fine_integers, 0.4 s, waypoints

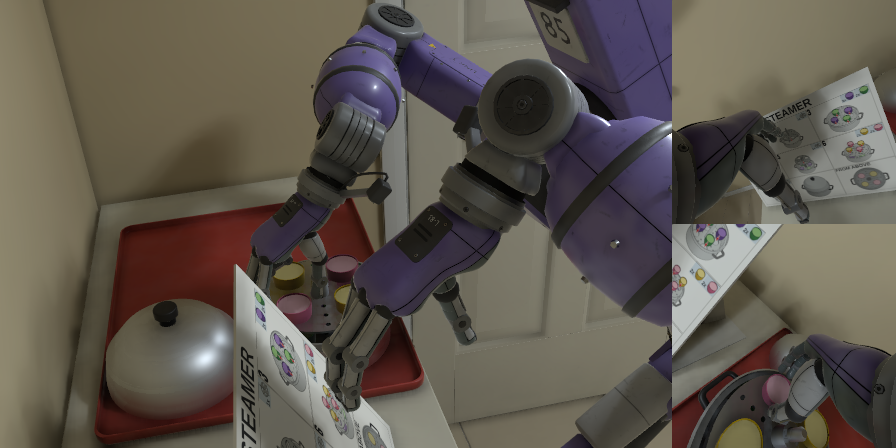R 508 -195 108, -1 0 -100, 100 0 -1, 49, tips 14 14 125, 24 78 126, 6 77 126, -10 42 56. L 520 143 275, 0 0 -100, -100 0 0, 96, tips 15 12 123, 21 -106 124, 4 -106 125, -13 -107 122. Base. Camera 738 577 693, -31 -80 -51, -91 40 -7
50831,-19536,10843,-22126,-22203,41,4887,1417,1384,12454,2411,7796,12580,593,7746,12555,-995,4236,5638,52020,14298,27463,22214,-22207,-4,9600,1507,1205,12306,2110,-10612,12406,400,-10621,12530,-1251,-10689,12155,0,0,0

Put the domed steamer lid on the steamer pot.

54665,-21066,16591,-22153,-22224,107,5717,1496,1070,12451,2405,8357,12572,590,8225,12547,-994,4048,6479,51982,14276,27507,22216,-22208,1,9600,1508,1202,12308,2115,-10702,12347,400,-10622,12529,-1251,-10689,12155,-42,-12,2
